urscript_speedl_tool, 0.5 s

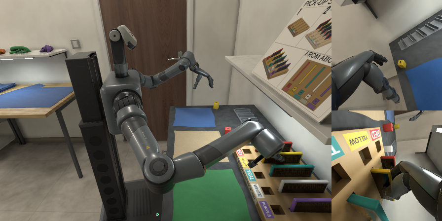R 434 519 577, 70 71 0, 2 -3 100, 7, tips 16 34 123, 24 57 125, 6 57 125, -14 43 56. L 235 427 1186, 0 100 0, -99 0 -15, 96, tips 17 13 122, 29 -106 123, 6 -107 125, -18 -107 121. Base. Camera 1379, -2 45 89, 100 5 0

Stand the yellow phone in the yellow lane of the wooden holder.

speedl(in_tool([0.000, 0.000, 0.000, 0.00, 0.00, 0.00]), a=5) # right
rq_move(204) # right
set_thumb([-0.002, -0.027, 0.003]) # right
set_index([0.002, 0.025, 0.002]) # right
set_middle([0.000, 0.023, 0.003]) # right
set_ring([0.000, -0.002, 0.004]) # right
speedl(in_tool([0.000, 0.000, 0.000, 0.00, 0.00, 0.00]), a=5) # left
rq_move(0) # left
set_thumb([0.000, 0.000, 0.000]) # left
set_index([0.000, 0.000, 0.000]) # left
set_middle([0.000, 0.000, 0.000]) # left
set_ring([0.000, 0.000, 0.000]) # left
set_base([0.000, 0.000, 0.000])
